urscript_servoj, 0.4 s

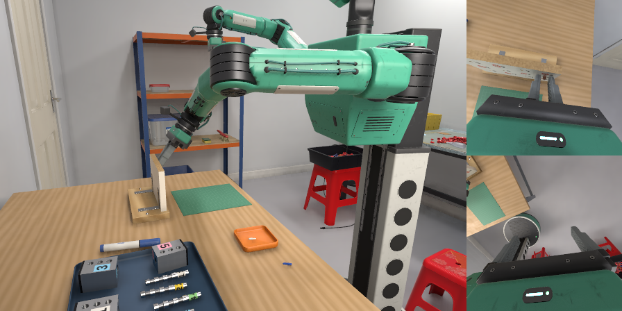R joints -5 118 22 110 -59 94 -152, 443 -444 417, 0 0 -100, 0 -100 0, 110. L joints 92 -1 -110 83 -124 78 -73, 661 -96 120, 60 13 -79, 22 -98 0, 16. Torso joints 641. Base. Camera 588 904 406, -16 -95 -26, -99 17 1
servoj([-0.0915, 2.0533, 0.3885, 1.9267, -1.0231, 1.6428, -2.6471]) # right
rq_move(0) # right
servoj([1.6119, -0.0208, -1.9224, 1.4492, -2.1624, 1.3551, -1.2788]) # left
rq_move(218) # left
set_torso([0.641])
set_base([0.000, 0.000, 0.0000])

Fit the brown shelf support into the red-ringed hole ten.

servoj([1.6120, -0.0209, -1.9225, 1.4496, -2.1615, 1.3562, -1.2792]) # left
rq_move(255) # left
set_base([0.000, 0.000, 0.0002])
